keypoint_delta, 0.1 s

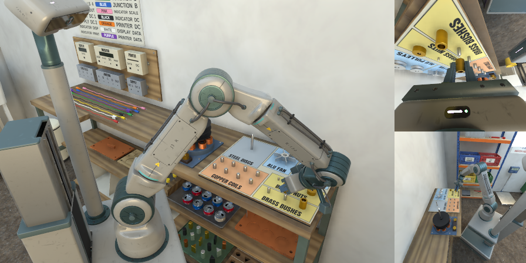R 263 602 687, -24 77 60, -93 0 -38, 21. Base. Camera 668, -2 49 87, 100 4 0

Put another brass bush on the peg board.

R501515499490500497512500505 B500500500
